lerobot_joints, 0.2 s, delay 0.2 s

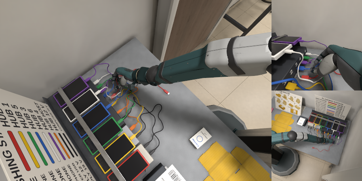R joints -33 84 58 -16 56, 689 449 70, 10 66 -75, 99 -15 1, 6, tips 16 31 124, 15 62 126, 6 43 74. Torso joints 814. Base. Camera 415 501 719, 27 -16 -95, -64 -77 -5
{"j1.pos": -32.8, "j2.pos": 84.4, "j3.pos": 58.1, "j4.pos": -16.1, "j5.pos": 55.7, "grip.pos": 7, "thumb_x.pos": 15.5, "thumb_y.pos": 31.3, "thumb_z.pos": 124.2, "index_x.pos": 15.2, "index_y.pos": 62.3, "index_z.pos": 125.6, "middle_x.pos": 6.1, "middle_y.pos": 43.3, "middle_z.pos": 73.9, "t1.pos": 814.5, "forward.pos": 0.0, "left.pos": 0.0, "turn_left.pos": 0.0}

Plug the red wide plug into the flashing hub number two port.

{"j1.pos": -29.6, "j2.pos": 79.0, "j3.pos": 63.0, "j4.pos": -13.4, "j5.pos": 52.5, "grip.pos": 7, "thumb_x.pos": 15.7, "thumb_y.pos": 31.3, "thumb_z.pos": 124.2, "index_x.pos": 14.9, "index_y.pos": 62.2, "index_z.pos": 125.5, "middle_x.pos": 5.7, "middle_y.pos": 43.4, "middle_z.pos": 74.0, "t1.pos": 814.5, "forward.pos": 0.0, "left.pos": 0.0, "turn_left.pos": 0.0}
